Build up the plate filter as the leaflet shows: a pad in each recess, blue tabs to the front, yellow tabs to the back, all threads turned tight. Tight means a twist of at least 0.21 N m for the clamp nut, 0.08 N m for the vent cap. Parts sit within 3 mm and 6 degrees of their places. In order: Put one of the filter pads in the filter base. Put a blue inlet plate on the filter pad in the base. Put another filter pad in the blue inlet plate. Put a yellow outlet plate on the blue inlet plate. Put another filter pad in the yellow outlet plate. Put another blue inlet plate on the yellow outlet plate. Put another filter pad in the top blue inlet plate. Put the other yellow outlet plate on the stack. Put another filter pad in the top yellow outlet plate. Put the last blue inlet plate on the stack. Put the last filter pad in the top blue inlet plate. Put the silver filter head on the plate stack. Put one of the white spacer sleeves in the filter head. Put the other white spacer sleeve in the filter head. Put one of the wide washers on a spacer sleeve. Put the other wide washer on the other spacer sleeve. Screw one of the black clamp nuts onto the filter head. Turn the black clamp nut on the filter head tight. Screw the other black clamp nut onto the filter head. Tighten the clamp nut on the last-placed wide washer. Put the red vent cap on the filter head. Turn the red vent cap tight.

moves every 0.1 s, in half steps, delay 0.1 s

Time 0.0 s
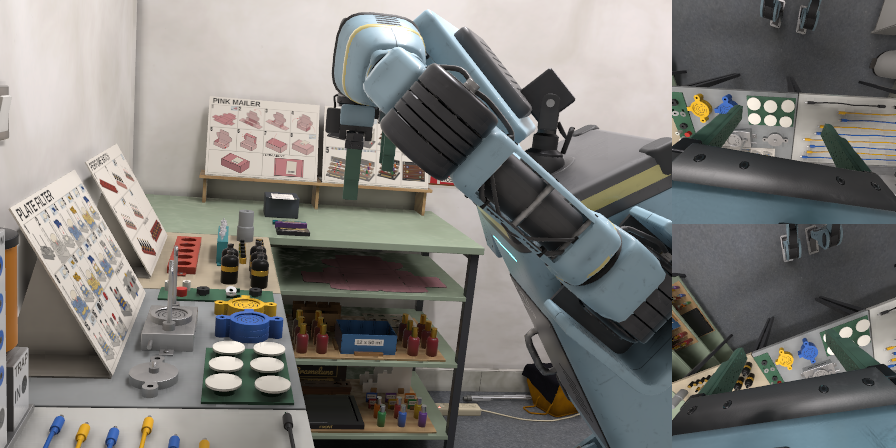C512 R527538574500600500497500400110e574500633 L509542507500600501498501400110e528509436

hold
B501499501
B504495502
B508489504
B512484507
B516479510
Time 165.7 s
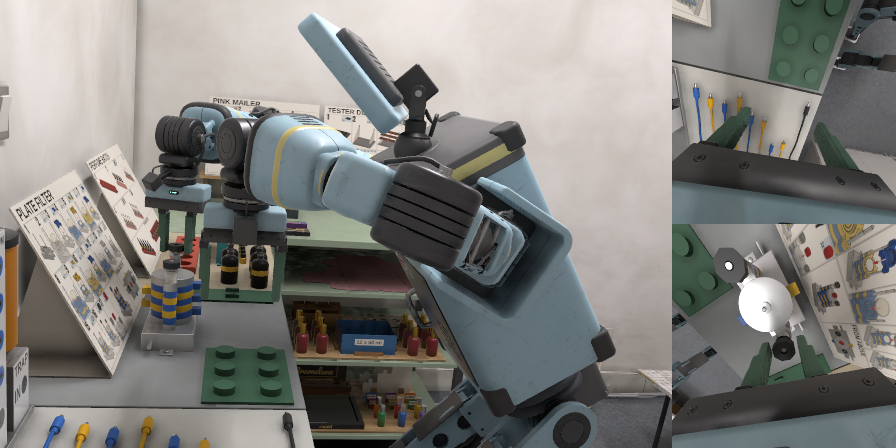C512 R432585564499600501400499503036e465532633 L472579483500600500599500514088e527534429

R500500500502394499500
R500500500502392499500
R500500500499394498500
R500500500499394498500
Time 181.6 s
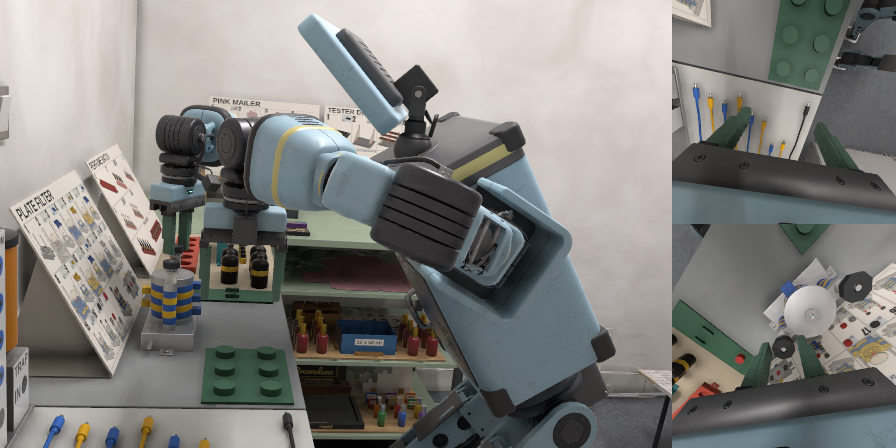C512 R432585564499600501462501407036e463537634 L472579483500600500599500514088e527534429

R500500500500394500500
R500500500500400500500
R500500500500436500500
hold
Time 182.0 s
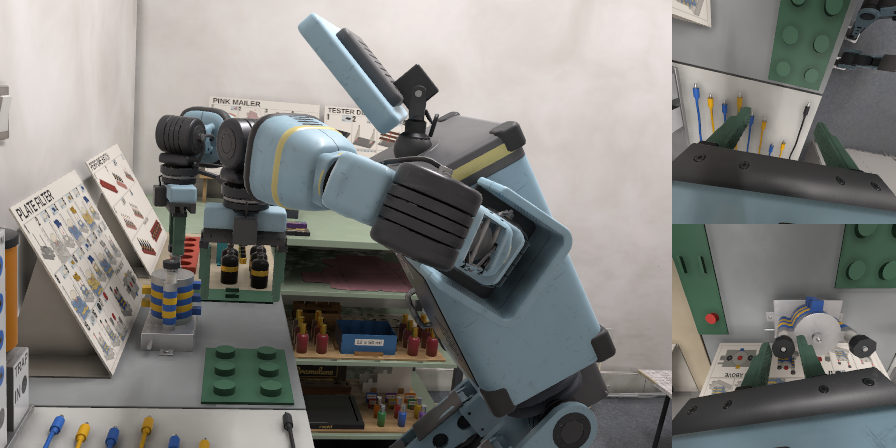C512 R432585564500600501543501410036e463539634 L472579483500600500599500514088e527534429

hold
R500500500500500500480
hold
hold
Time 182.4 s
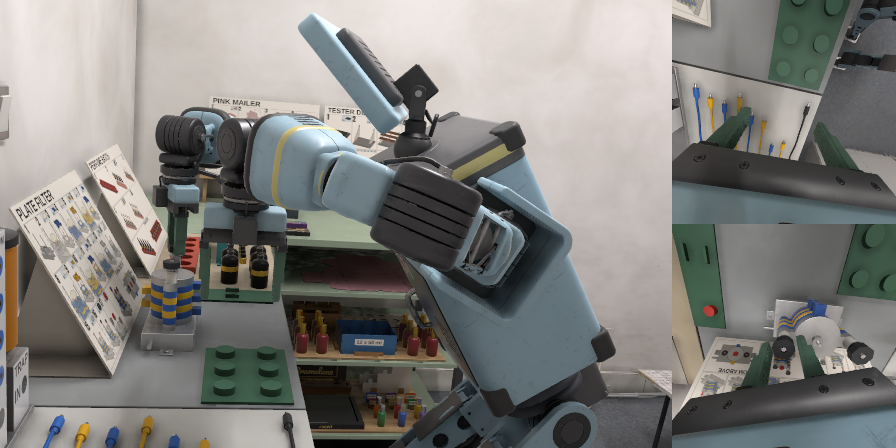C512 R432585564499600501547501412028e463540634 L472579482500600500599500514088e527534429

hold
R500500500500508500500
R500500500500544500500e503488500
R500500500500582500500
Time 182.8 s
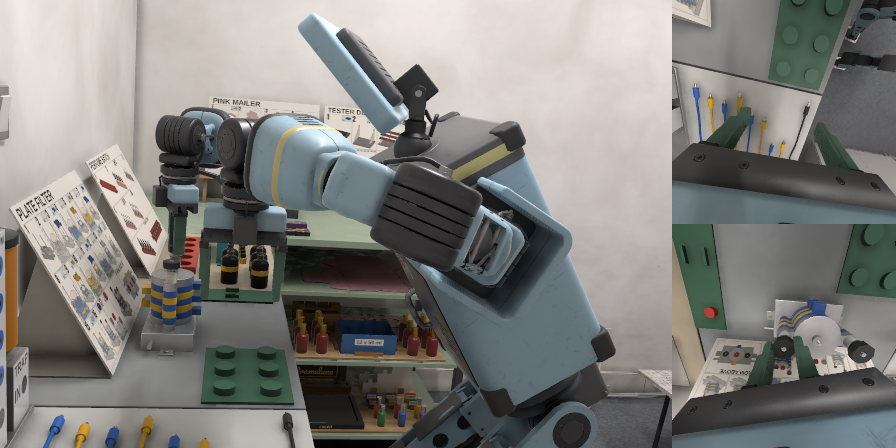C512 R432585564499600501541501409027e463540634 L472579483500600500599500514088e527534429

R500500500500602500500
R500500500500606500500
R500500500500606500500
R500500500500606500500e503484498
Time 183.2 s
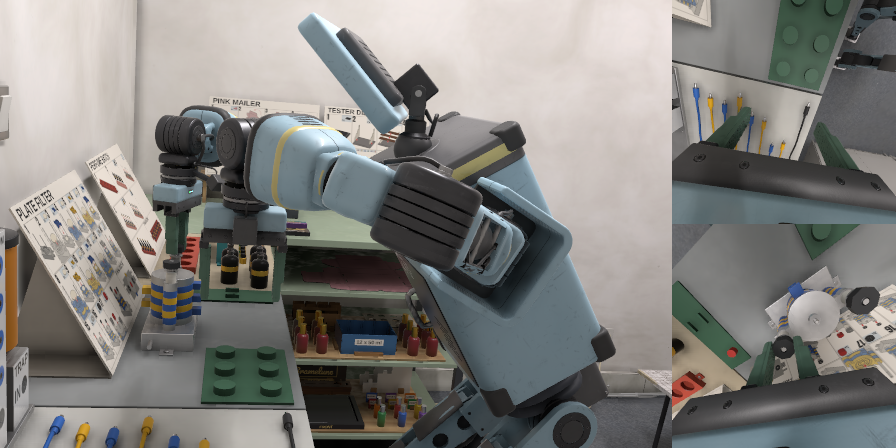C512 R432585564500600501469501405027e463537634 L472579483500600500599500514088e527534429

R500500500500606500500
R500500500500606500500
R499500498501606502500
R499500498501604502500e505484496
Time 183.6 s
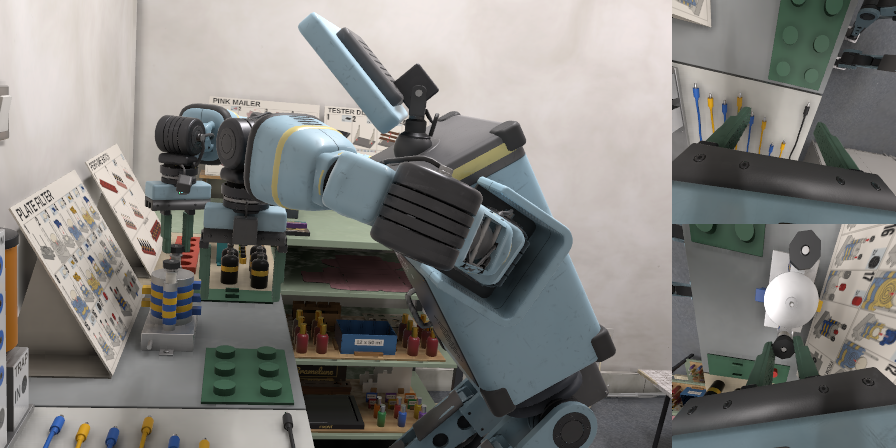C512 R432585564500600501416500446027e464535634 L472579483500600500599500514088e527534429

R499500498501606502500
R500500500501606502500
R500500500501606502500
R499500498501606502500e506480495
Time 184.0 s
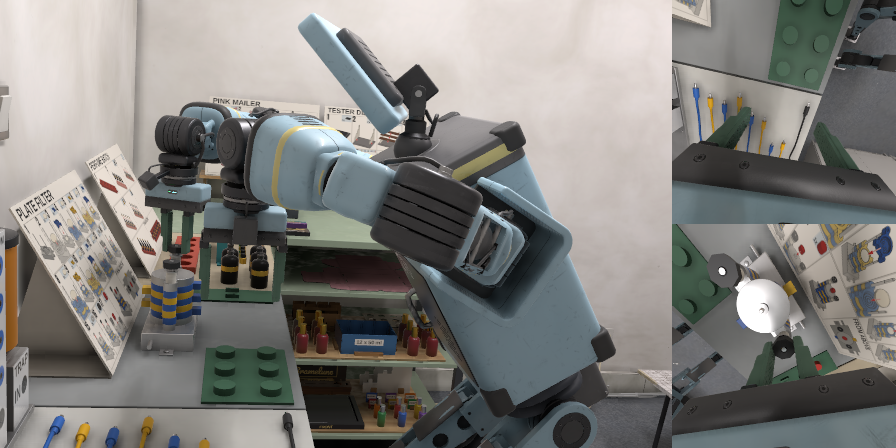C512 R432585564500600501405500530027e465532633 L472579483500600500599500514088e527534429

R499500498501606502500
R499500498501606502500
R499500498501606502500
R500500500501606502500e507478493
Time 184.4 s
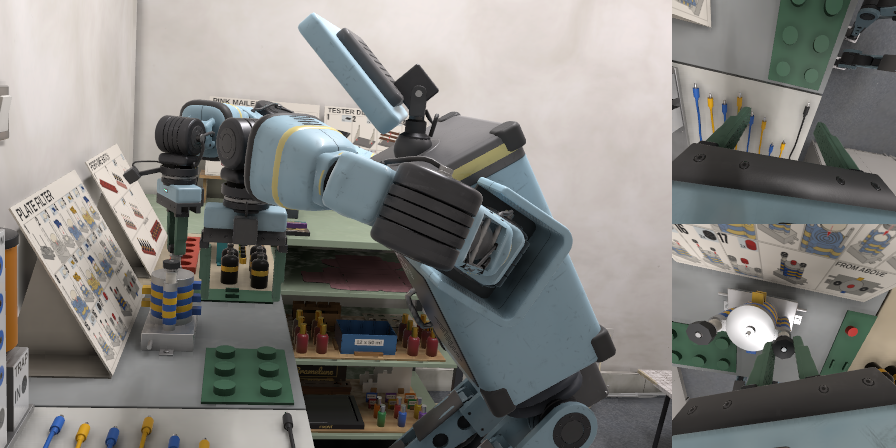C512 R432585564500600501454499589027e466528633 L472579483500600500599500514088e527534429

R500500500501606502500
R500500500503606500500
R499500498503606500500
R499500498503606500500e511476487
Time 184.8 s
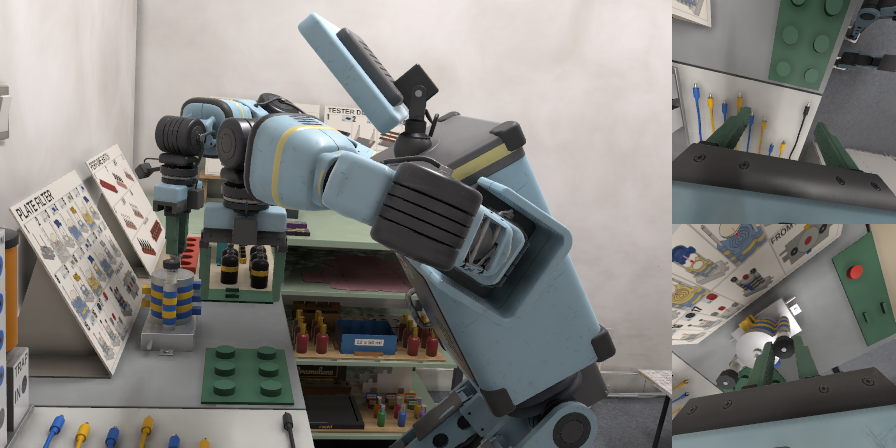C512 R432585564500600500530500595027e467525632 L472579483500600500599500514088e527534429

R500500500502606499500
R500500500502606499500
R500500500502606499500
R502498499502608499500
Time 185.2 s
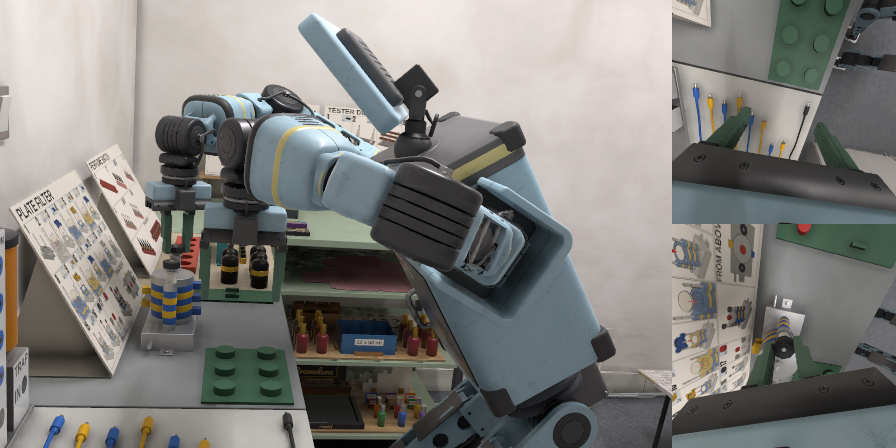C512 R432585564499600500584500555027e469520631 L472579482500600500599500514088e527534429

R502498499502606499500
R502498499502598499500e513476483
R502498499502564499500
hold
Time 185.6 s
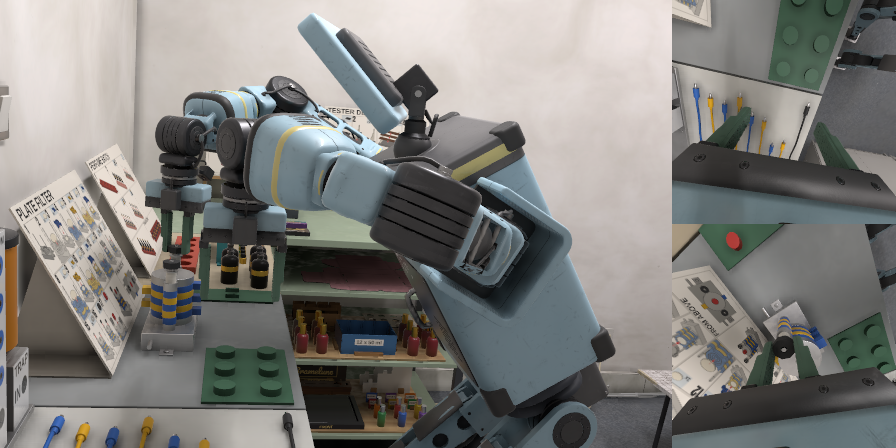C512 R432585564499600501597501476027e472516628 L472579483500600500599500514088e527534429

hold
hold
R502498499500500500510
R500498500500500500509
hold
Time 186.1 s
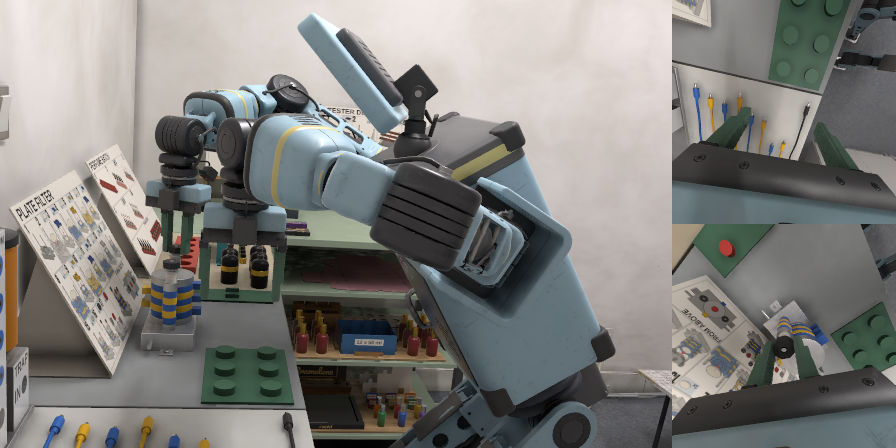C512 R432585564499600501596501471027e472515628 L472579483500600500599500514088e527534429

R500500500
R500502500502476499500
R500502500502434499500
R500500500500404500500
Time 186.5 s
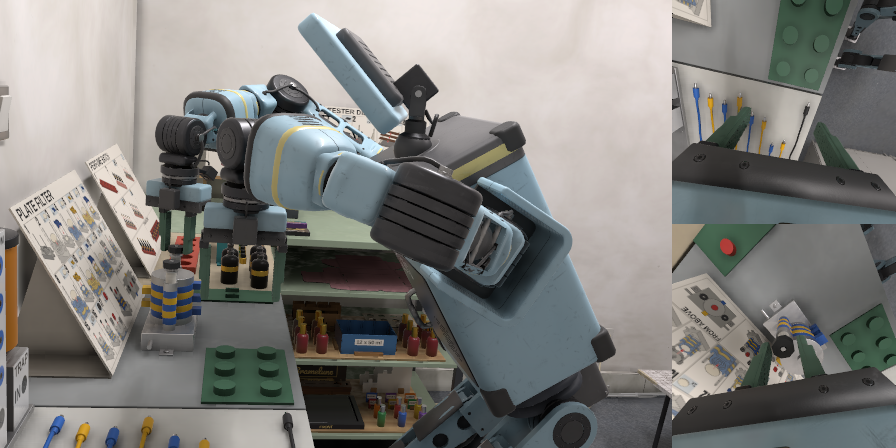C512 R432585564499600501597501477036e472515628 L472579482500600500599500514088e527534429

R500500500500396500500
R500500500500394500500
R500500500500394500500e491518509
R498500501500394500500
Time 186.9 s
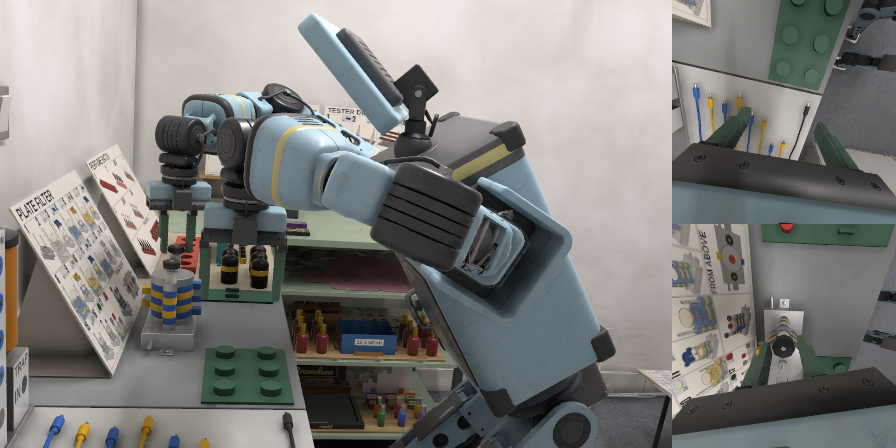C512 R432585564499600501592500540036e469520630 L472579483500600500599500514088e527534429

R498500501500394500500
R500502500502394499500
R502500499500396500500
R500500500500394500500e494516505
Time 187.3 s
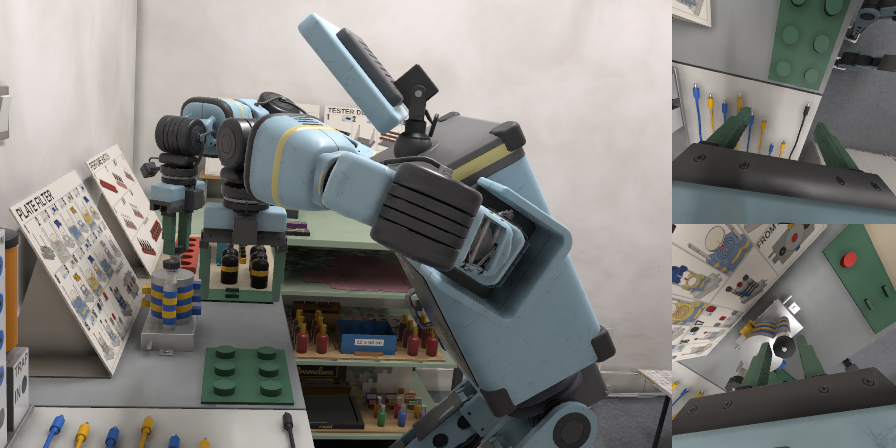C512 R432585564499600501527499596036e467524632 L472579483500600500599500514088e527534429

R500500500500394500500
R500500500502394499500
R500500500500394500500
R500500500499394498500e495514504
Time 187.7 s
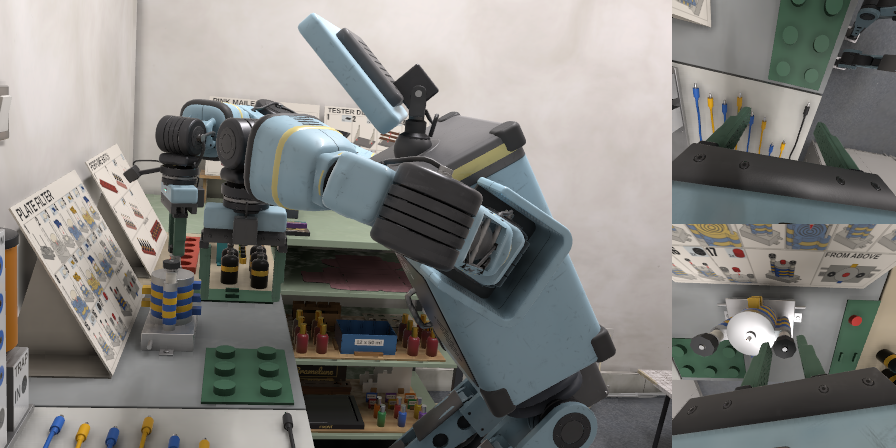C512 R432585564499600501451498587036e466528633 L472579483500600500599500514088e527534429

R500500500500396500500
R500500500500394500500
R500500500502394499500
R500500500500396500500e496508498
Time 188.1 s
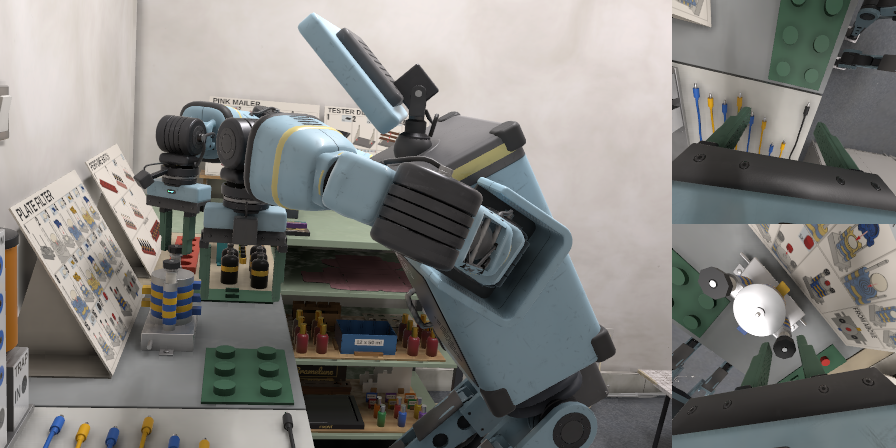C512 R432585564499600501404499527036e465532633 L472579482500600500599500514088e527534429

R500502500500394500500
R500500500500394500500
R500500500502394499500
R500500500502394499500
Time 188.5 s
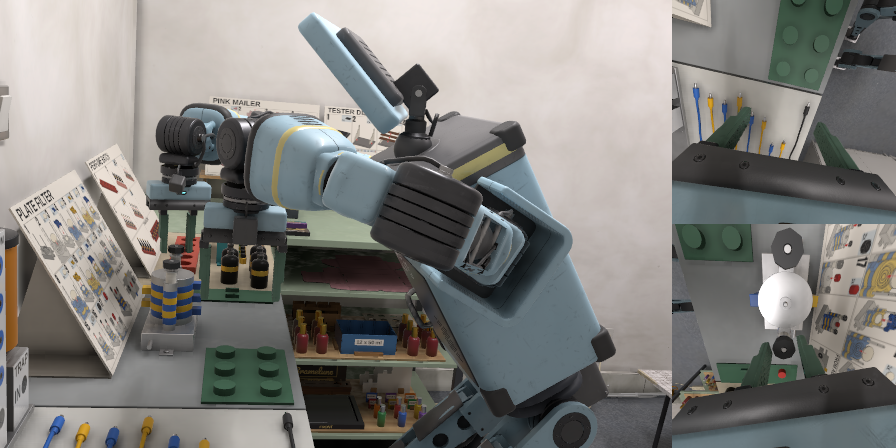C512 R432585564499600501413500451036e464534634 L472579483500600500599500514088e527534429

R500500500499392498500
R500500500499394498500e498506501
R498500501500394500500
R500498500500394500500
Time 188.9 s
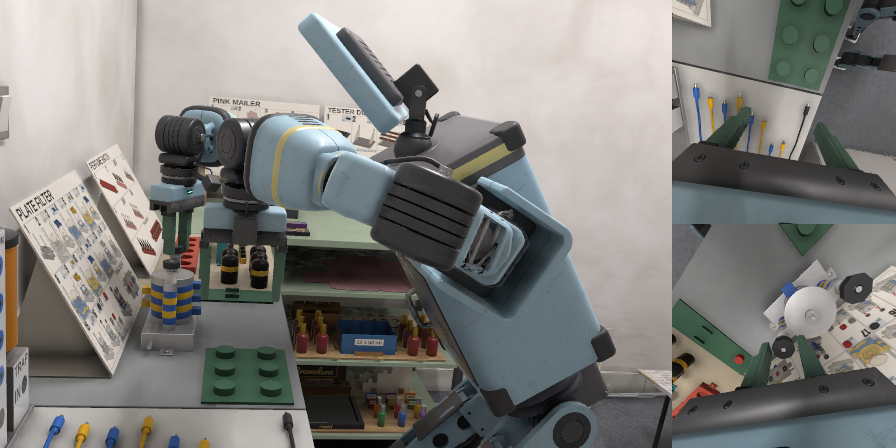C512 R432585564500600501464501407036e463537634 L472579482500600500599500514088e527534429

R500500500500394500500
R500502500500416500500
R500502500500458500500
R500500500
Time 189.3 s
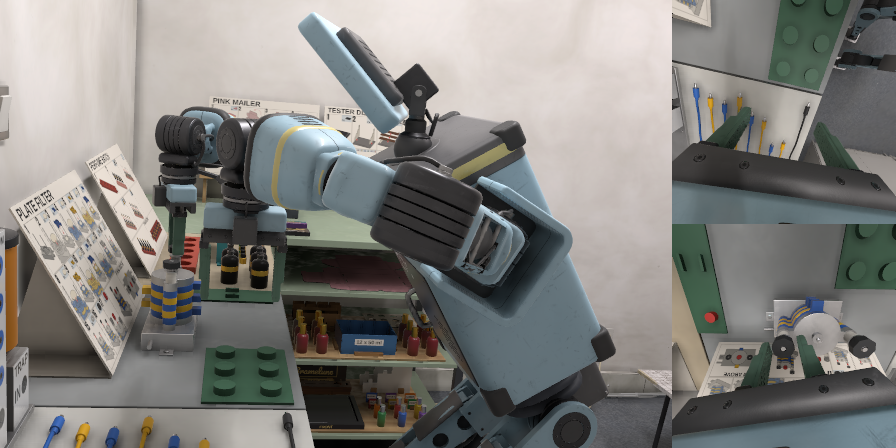C512 R432585564499600501538501408036e463539634 L472579482500600500599500514088e527534429

hold
R500500500500502500480
R500500500
hold
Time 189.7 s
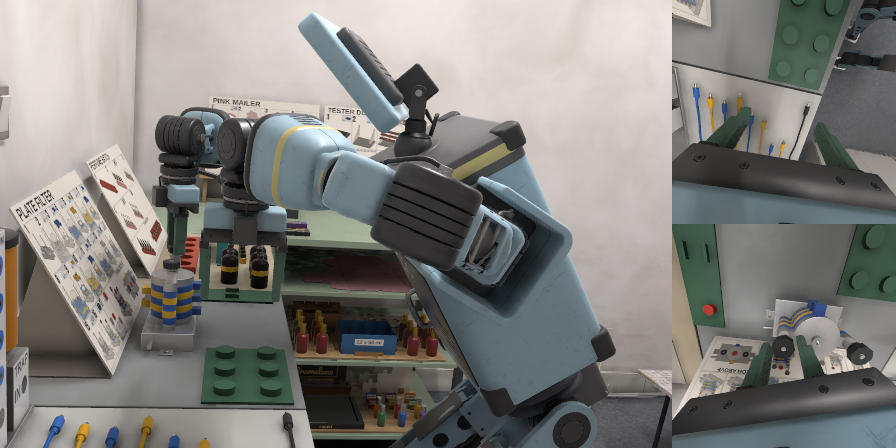C512 R432585564500600501548501412028e463540634 L472579482500600500599500514088e527534429

hold
R500500500500522500500
R500500500500562500500
R500500500500592500500e504486502
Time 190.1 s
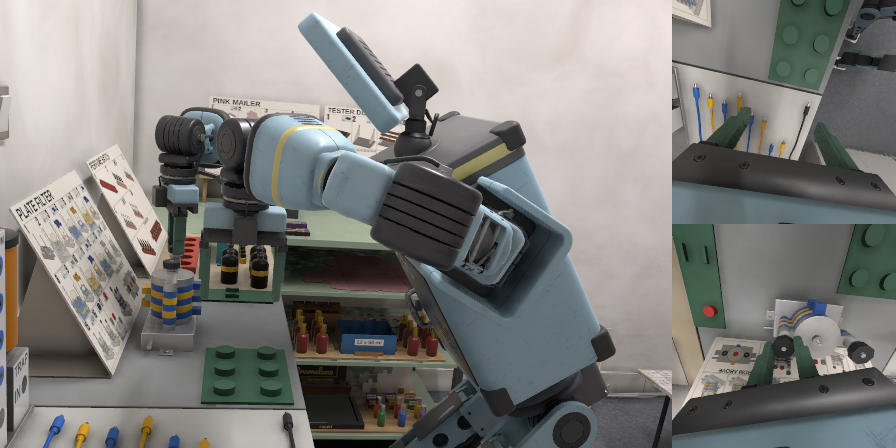C512 R432585564499600501542501409027e463539634 L472579483500600500599500514088e527534429

R502500499500602500500
R502500499500600500500
R502500499500600500500
R502500499500602500500
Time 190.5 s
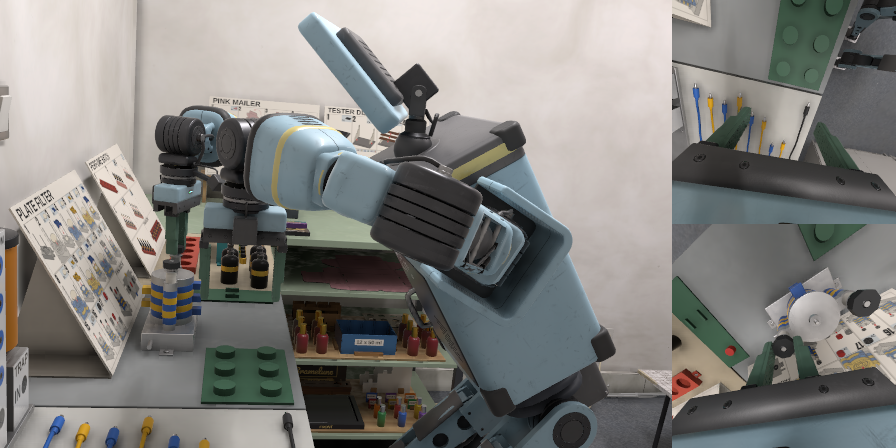C512 R432585564500600501473501404027e463537634 L472579483500600500599500514088e527534429

R502500499500602500500e504484499
R502500499500602500500
R500500497500600500500
R500500497500602500500
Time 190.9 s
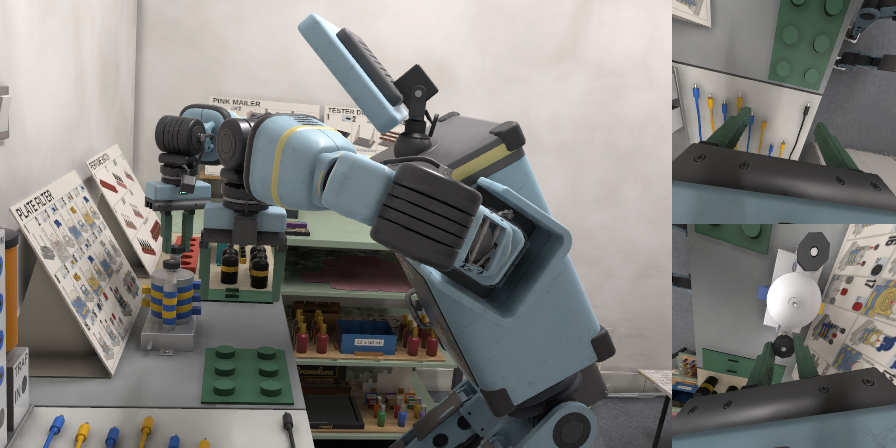C512 R432585564500600501415500448027e464534634 L472579483500600500599500514088e527534429

R500498497501602502500
R500498497501602502500e506478495
R500498497500602500500
R500498497500602500500
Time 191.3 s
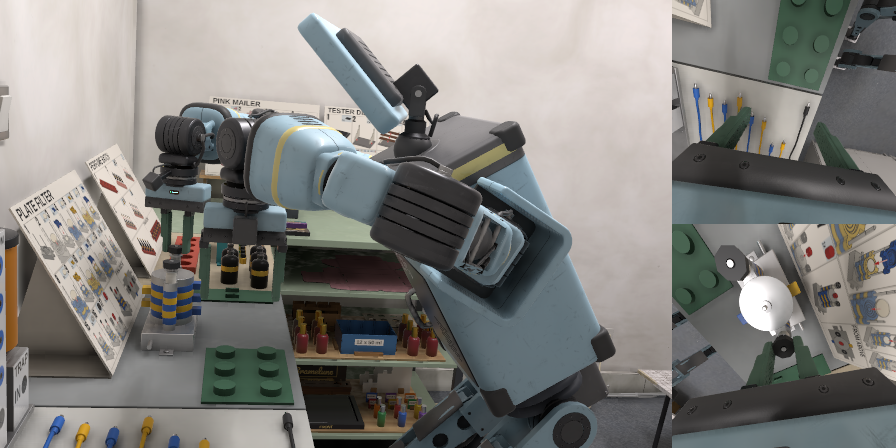C512 R432585564500600501402500520027e465532634 L472579483500600500599500514088e527534429

R499498498501602502500
R499498498501602502500
R499498498501602502500
R499498498501602502500e508478494
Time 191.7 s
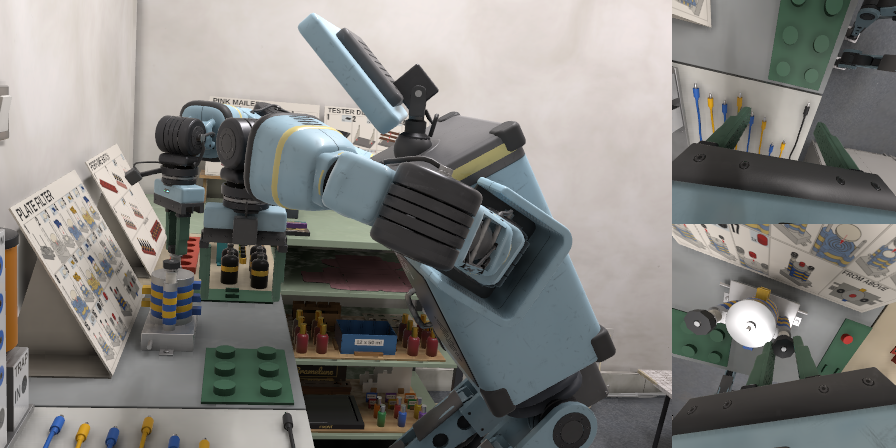C512 R432585564500600501442499582027e466529633 L472579483500600500599500514088e527534429

R499498498500602500500
R499498498500606500500
R499498498500608500500
R502498499501604502500e510478493
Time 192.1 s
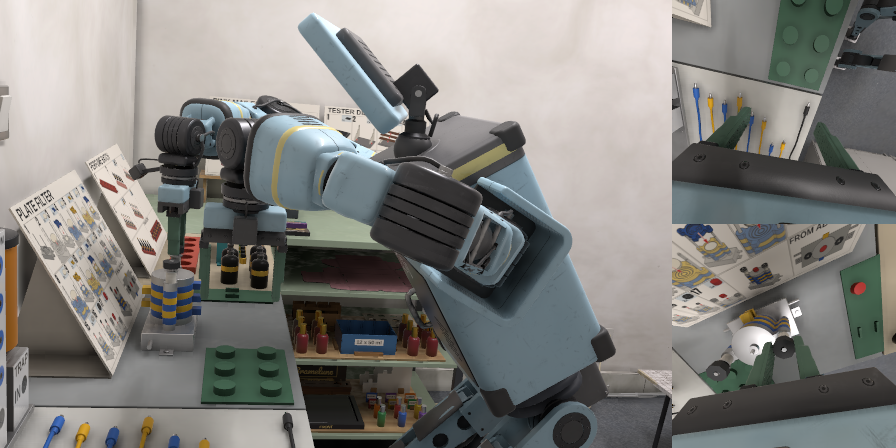C512 R432585564500600501511499599029e467525632 L472579483500600500599500514088e527534429

R502500499501594502500
R502500499500570500500
R499500498500534500500
hold
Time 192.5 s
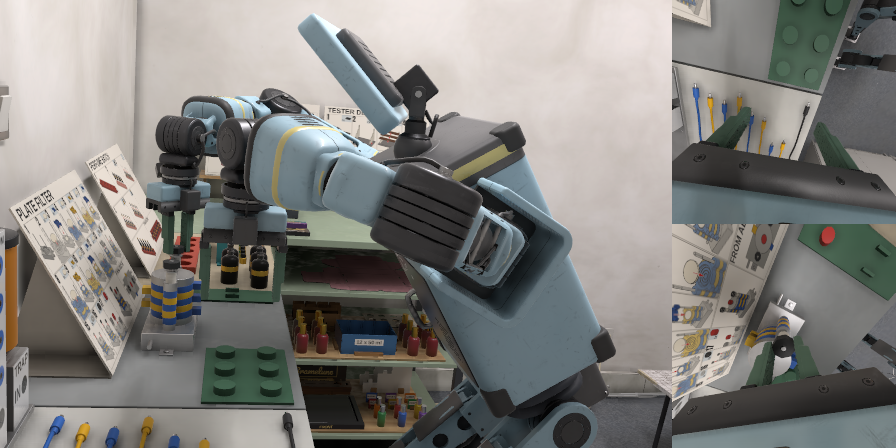C512 R432585564499600501568500573028e468522631 L473579482500600500599500514088e527534429

hold
R498500501
R498500501500504500510
R498500501500504500509
hold
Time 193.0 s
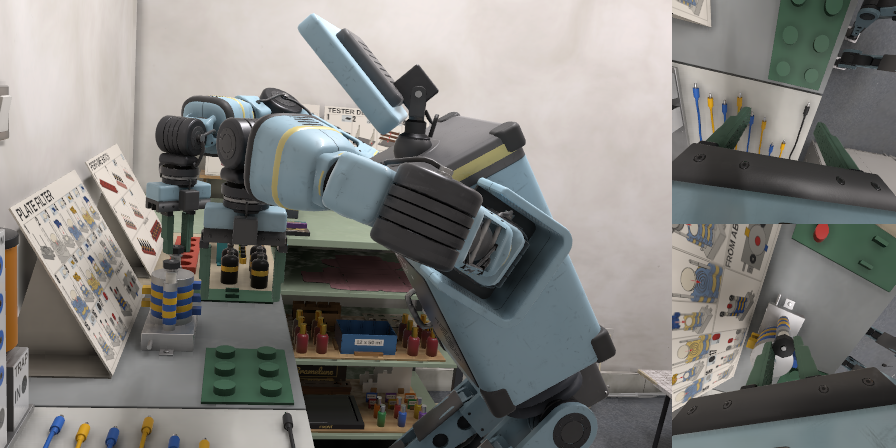C512 R432585564499600501571500571027e468522631 L472579482500600500599500514088e527534429

hold
R500492500500500500500
R500478500
R501470504500490500500
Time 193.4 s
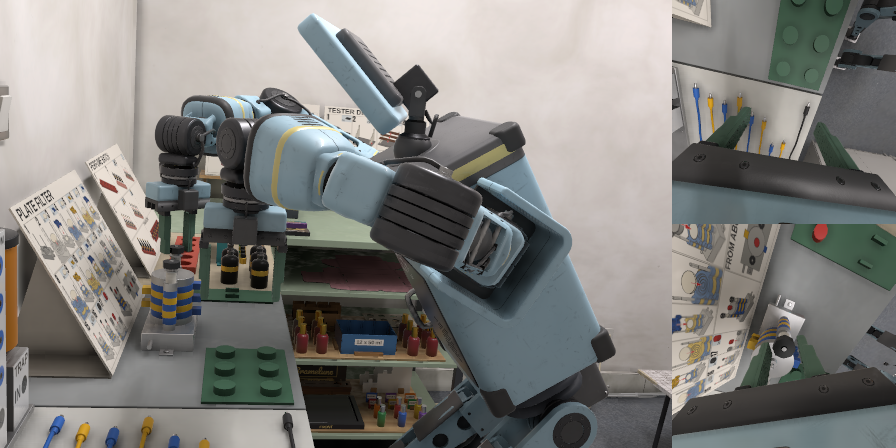C512 R432584564499600501572500569036e469522631 L472579482500600500599500514088e527534429

R498474514500476500500
R495484531500464500500
R493498545499460498500
R493514555499460498500
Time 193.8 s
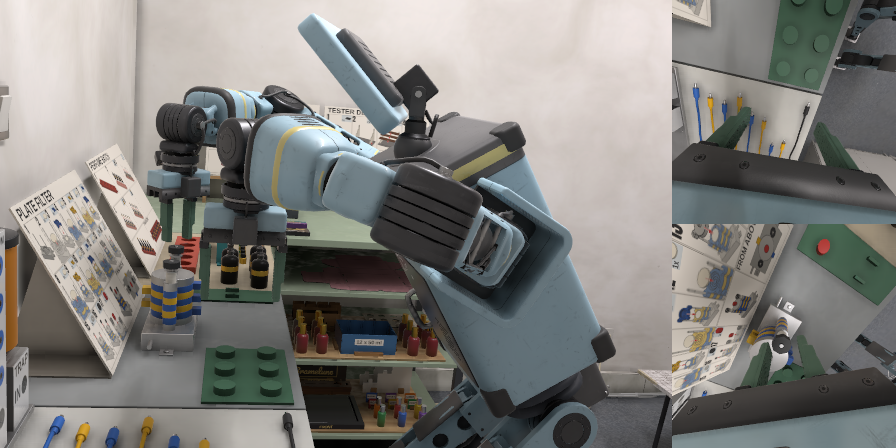C512 R431579566499600501563500577036e469521634 L472579482500600500599500514088e527534429

R492528560500460500500e503514552
R493538562500462500500
R491546563500462500500
R492554560500460500500
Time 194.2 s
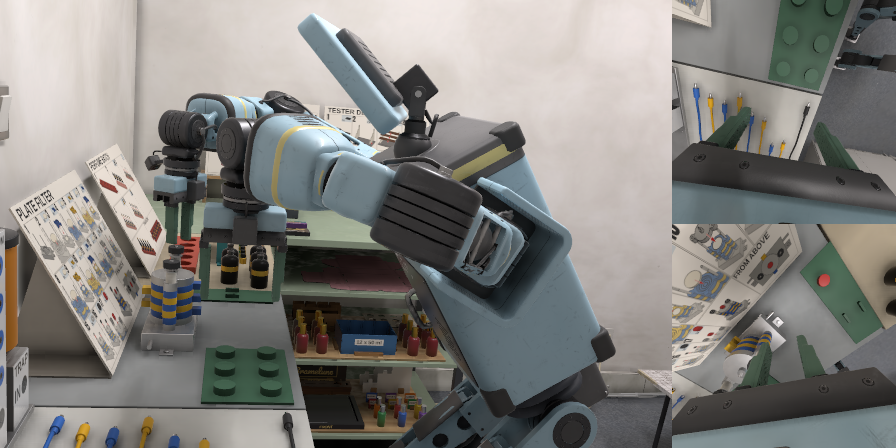C512 R430584579500600501534500594036e470524645 L472579482500600500599500514088e527534429

R492556560500460500500
R492556560500462500497
R492556560500462500500
R492556560500460500500
